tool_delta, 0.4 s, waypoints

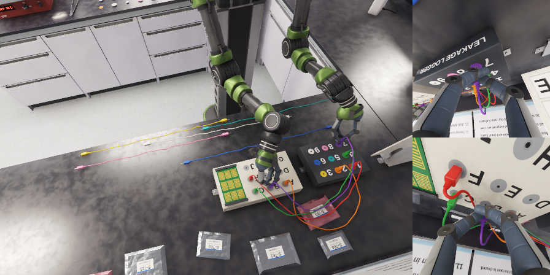R 189 836 289, 17 86 -49, 78 19 60, 0, tips 0 -5 144, 12 -4 143, -12 15 147. L 520 838 475, -1 82 -57, 94 -18 -28, 0, tips 0 1 142, 12 5 143, -12 -18 147. Base. Camera 920, -5 86 51, 100 6 0

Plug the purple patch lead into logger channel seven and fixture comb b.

R503501507499499500500t500527482i500482488m500469483 L503499506501500499500t500475482i500518487m500531486 B500500500
